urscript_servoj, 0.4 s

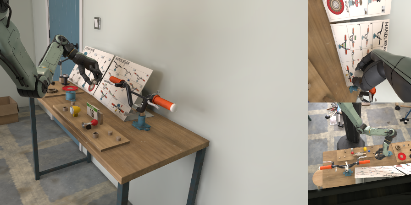R joints -83 34 88 -58 -107 1, 336 519 158, 42 -58 -70, 78 62 -5, 19, tips 26 35 148, 31 76 151, 8 70 148, -13 52 67. Torso joints 594. Base. Camera 451 -726 498, 17 93 -33, 98 -14 11
servoj([-1.4407, 0.5912, 1.5338, -1.0049, -1.8690, 0.0225])
rq_move(212)
set_thumb([0.026, 0.035, 0.148])
set_index([0.031, 0.076, 0.151])
set_middle([0.008, 0.070, 0.148])
set_ring([-0.013, 0.052, 0.067])
set_torso([0.594])
set_base([0.000, 0.000, 0.0000])

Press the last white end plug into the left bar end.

servoj([-1.4474, 0.4388, 1.8366, -0.7518, -1.8771, 0.2743])
rq_move(246)
set_thumb([0.027, 0.066, 0.136])
set_index([0.027, 0.055, 0.143])
set_middle([0.007, 0.060, 0.144])
set_ring([-0.013, 0.051, 0.068])
set_base([0.000, 0.000, -0.0001])
